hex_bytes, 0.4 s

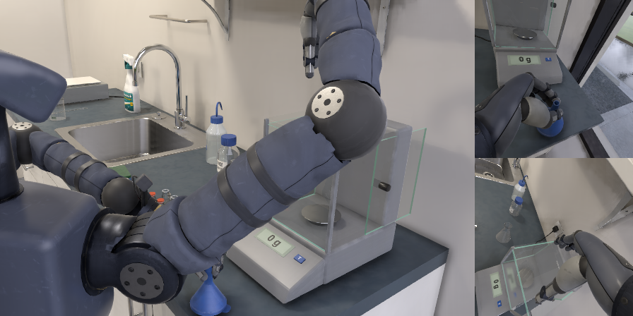R 141 134 831, 0 100 0, 16 0 99, 96, tips 15 -12 123, 21 106 124, 4 106 125, -13 107 122, -28 104 102. L -45 490 667, 40 65 -65, -85 1 -53, 9, tips 16 -35 124, 21 -57 125, 3 -60 125, -13 -53 122, -28 -55 109. Camera 563, 1 36 93, 100 -2 0

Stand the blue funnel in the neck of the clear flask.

97885A8867B698E7B10008008118088007E78068007F38008007ED8008007F380688B81264B9019A288FFFF7FB80F80C800800800800800800800800800800800800
